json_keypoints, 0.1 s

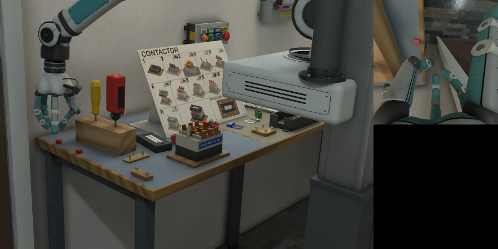R 691 302 92, -1 6 -100, 77 63 3, 24, tips 0 -20 147, 112 -36 130, 11 16 147, -11 16 146, -112 -37 130. Base. Camera -520 1077 548, 64 -71 -30, -73 -68 4
{"arm": {"points": [691.4, 294.7, 211.5, 673.8, 288.1, 90.9, 707.5, 315.7, 92.4], "thumb": [0.0, -20.0, 146.8], "index": [111.6, -36.2, 130.4], "middle": [11.4, 16.2, 146.8], "ring": [-11.5, 15.9, 146.3], "little": [-112.0, -36.5, 130.0]}, "base": [0.0, 0.0, 0.000]}

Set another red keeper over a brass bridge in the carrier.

{"arm": {"points": [714.3, 276.1, 201.9, 699.4, 263.0, 81.6, 732.9, 291.2, 82.3], "thumb": [0.0, -20.6, 146.6], "index": [114.2, -37.0, 127.7], "middle": [11.5, 16.4, 146.9], "ring": [-11.4, 15.4, 146.2], "little": [-112.8, -36.8, 129.5]}, "base": [0.0, -0.1, 0.000]}
